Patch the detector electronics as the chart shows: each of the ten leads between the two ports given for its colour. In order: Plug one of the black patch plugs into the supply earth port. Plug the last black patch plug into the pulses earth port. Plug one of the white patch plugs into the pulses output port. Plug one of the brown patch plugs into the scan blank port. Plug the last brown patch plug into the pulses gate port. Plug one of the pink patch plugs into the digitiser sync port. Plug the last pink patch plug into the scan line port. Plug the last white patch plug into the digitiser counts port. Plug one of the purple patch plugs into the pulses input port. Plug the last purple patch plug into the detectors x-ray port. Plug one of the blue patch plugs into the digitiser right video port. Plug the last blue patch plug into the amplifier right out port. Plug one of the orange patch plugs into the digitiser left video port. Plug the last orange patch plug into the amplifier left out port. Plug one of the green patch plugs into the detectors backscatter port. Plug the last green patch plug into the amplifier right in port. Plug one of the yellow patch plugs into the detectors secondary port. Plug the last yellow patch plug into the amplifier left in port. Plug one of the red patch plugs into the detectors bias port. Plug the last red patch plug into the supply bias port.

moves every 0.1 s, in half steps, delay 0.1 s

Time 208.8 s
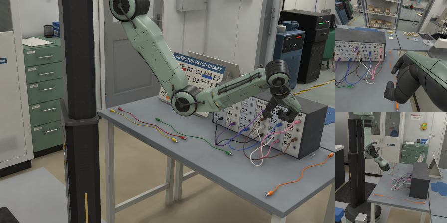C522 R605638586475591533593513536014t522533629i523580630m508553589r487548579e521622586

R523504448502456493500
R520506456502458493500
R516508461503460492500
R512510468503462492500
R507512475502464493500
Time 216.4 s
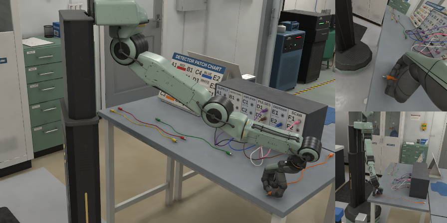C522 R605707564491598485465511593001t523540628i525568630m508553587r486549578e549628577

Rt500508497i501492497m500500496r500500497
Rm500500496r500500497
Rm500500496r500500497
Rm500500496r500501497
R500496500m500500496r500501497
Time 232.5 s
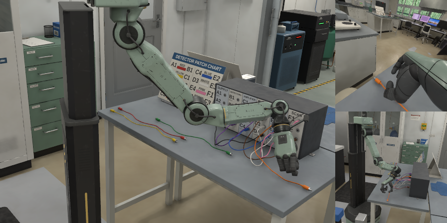C522 R632692580537592486464500407014t522533629i523580630m508553589r487548579e532643615

hold
hold
hold
R510508496
R525518492499500499500
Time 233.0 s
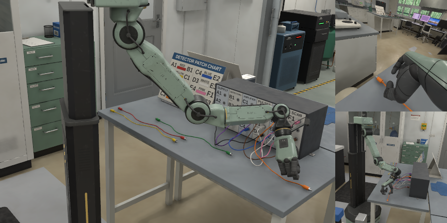C522 R633695580538592486464500407014t522533629i523580630m508553589r487548579e533642615

R535526488499498499500
R536534487
R526536490501498499500
R514534495
R504526499
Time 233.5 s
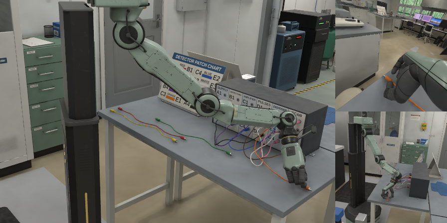C522 R641703577538591486466500406014t522533629i523580630m508553589r487548579e542632613

R500516500
R500510500
R500502500
hold
Rt500502500i500499501
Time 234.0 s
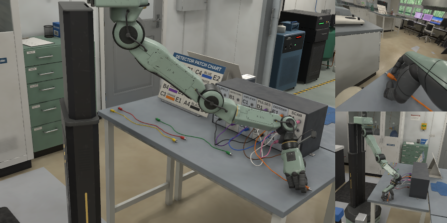C522 R642707577539591486466500406014t522533629i523580630m508553589r487548579e545629613

Rt500505500i500496501
Ri501495500
Ri501495500
Ri501495500
Rt500501500i500495500
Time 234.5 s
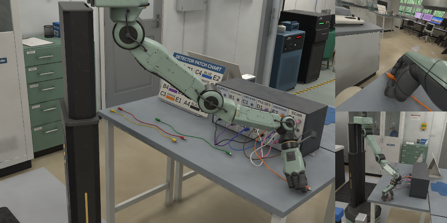C522 R642707577539591486466500406007t522537629i524575631m508553589r487548579e545629613

Rt500502500i500495500
Rt500503500i500495500
Rt500499499i500499499
Rt501502498i501497498m500500498r500500498
Rt501505496i501494496m500499496r500500496
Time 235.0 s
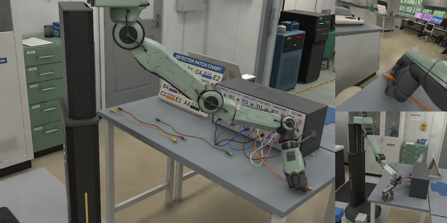C522 R642707577539591486466500406004t522538629i524570631m508553589r487548579e545629613

Rt501507497
Rt500508497i501493497m500500496r500500496
Rt501507498m500500496r500500497
Rm500500496r500500497
Rt502507498i502493497m500500496r500501497
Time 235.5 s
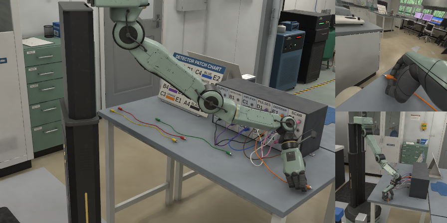C522 R642707577539591486466500406001t522540628i525568630m508552584r487549574e545629613

Rm500500496r500501497
hold
R499492499t502508497i501492496m500500497r500501497
R496486498500498500500
R485482498500496500500m500501498r500501498
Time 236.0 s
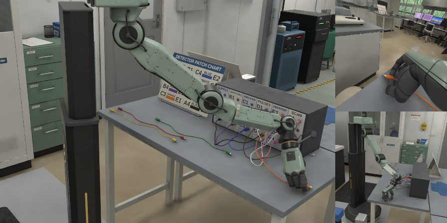C522 R642706577539591486466500406000t522541628i526568630m508552578r487550570e544630613

R475482496499496499500
R465484494499494499500
R456486493499492499500
R451488496499490499500
R445490495499488499500
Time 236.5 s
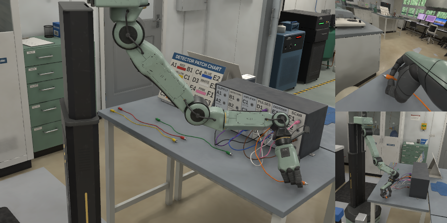C522 R634702576540591488471500404001t522541628i526568630m508553576r487551568e531644612

R439490495500488500500
R433488500500486500500
R427486506499484499500
R421486511499482499500
R417482521500480497500
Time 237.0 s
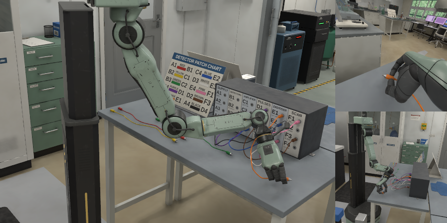C522 R617698576542590493484500401001t522541628i526568630m508553576r487551568e508658611

R413480529500480497500
R410476543499478499500
R409472560499474499500
R418470576501474499500
R428470588501476499500
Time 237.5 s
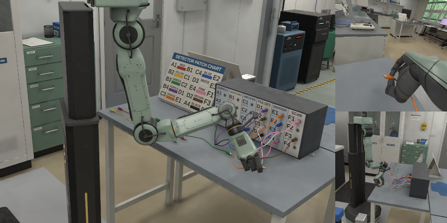C522 R592691586545589502505499400001t522541628i526568630m508553576r487551568e479667612

R443472599500478500500
R458472607501480499500
R472474613501482499500t503508497m500501499r500501499
R482476618503482500500
R493478619503484500500
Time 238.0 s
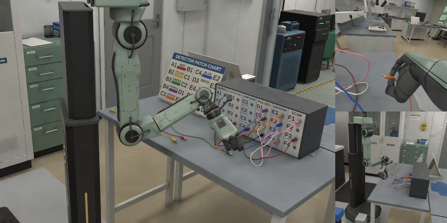C522 R578683614546588510525498403001t522541628i526568630m508553576r487551568e465668612

R502480619503484500500
R511484621501484501500
R521488620501486501500
R528492619503484500500
R534494617503482500500
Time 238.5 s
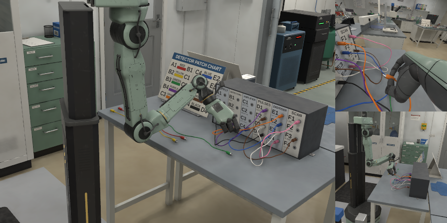C522 R579677647544588516538499407001t522541628i526568630m508554575r487552567e476667619

R543500614503480500500
R552508609503478500500
R559522590503472500500
R562532570501466499500
R552534540501470499500
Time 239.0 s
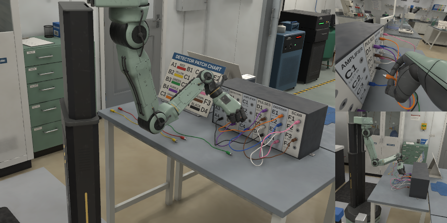C522 R591679677540588525555499417001t522541628i526568630m508554575r487552567e488663632

R536532513503478500500
R518520502503486497500
R507508502
R503502503501500499500t503508497i500493496
R501500501
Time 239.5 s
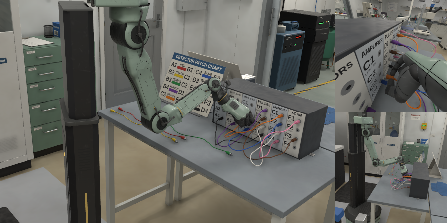C522 R599686682535588533569499428001t522541628i526568630m508554575r487552567e490662632

hold
hold
hold
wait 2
R503500503499498501500t503510497i501491496m500500501r500500501
R505500503498498504500t504515494i503487493
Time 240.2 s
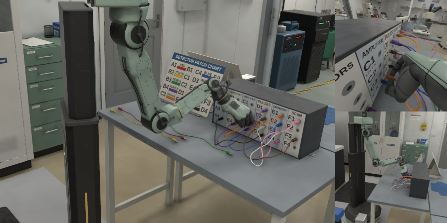C522 R599686683535588533569500428001t523540628i525568630m508554575r487552567e491662632

R505500503t504515493i503486492
R504500504t504516493i503484491
R504500504i500483490m500500499
R504500504
R505500503
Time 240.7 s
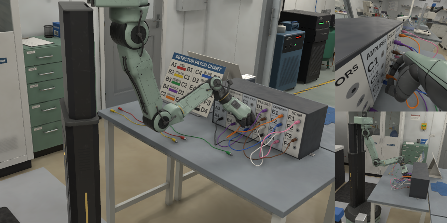C522 R600686684533589532569500428000t523542628i525568631m508554576r486552568e493662633

Ri503484491
R505500503
R507500505
R505498506
R505498506
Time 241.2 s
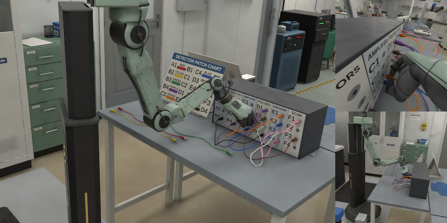C522 R601686684533589532569500428000t523542628i525568631m508554575r486552568e493661634

R507498507
R508500509
R509500510
R511498512
R512498513i503484490r500500499
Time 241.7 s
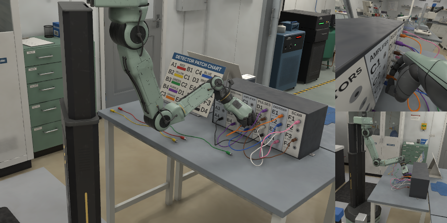C522 R602686684533589532569500428000t522542628i525568631m508554575r486552568e494661634

R512500516
R513502515
R512502513
R511498512
Rt502515493i503484491
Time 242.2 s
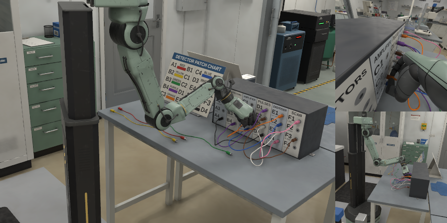C522 R603686685533589532569500428000t522542628i524568631m508554575r487552567e495660635

hold
hold
hold
hold
hold
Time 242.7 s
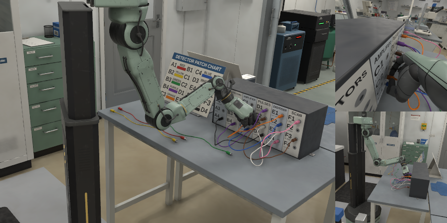C522 R603686685534589532569500427000t519542628i527568631m508554575r487552567e495660636

R504498507t503507497i500491495
R497496503t501500500i500499500
R481482506500494500500t500499500i500501500
R462466515499488501500
R432466529499478501500t499499500i500499499
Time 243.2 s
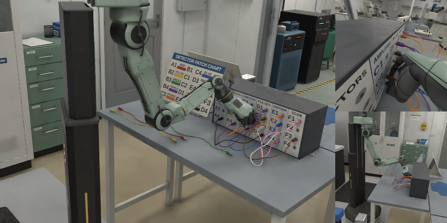C522 R602684686533588533570500429001t520542628i527570633m508554575r487552567e494661635

R405476541499468501500t500497500i500502499m500499502r500499502
R394490543499462501500t501493501i498507499m500499507r500498506
R393500542500460500500t502490502i497510499r500497508
R393508539500460500500t502493501i497507499m500500507r500498508
R392510538499460501500t501498500m500500507r500499506
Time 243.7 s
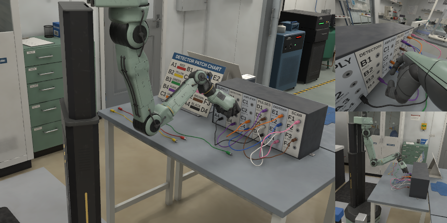C522 R577679696522589540588499452010t520535629i525576631m508553581r487549572e481665628

R390512536499460501500t501501499m500500506r500500504
R389516537499458501500m500500504r500500503
R390516536500458500500
R392518535501458501500
R392518535500458503500m500500501
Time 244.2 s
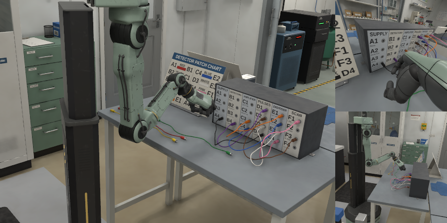C522 R546682706507590544599498488013t522533628i524579630m508553589r487548579e467668616

R392520538499458501500
R392522538499458501500
R393522539499456501500
R399522537499456501500
R405526534497458503500
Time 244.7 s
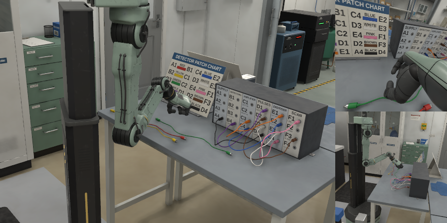C522 R516688717490591541596498527013t522533628i524579630m508553590r487548580e463668606

R423528531497466503500
R446526524497476503500
R472518514500486503500
hold
hold
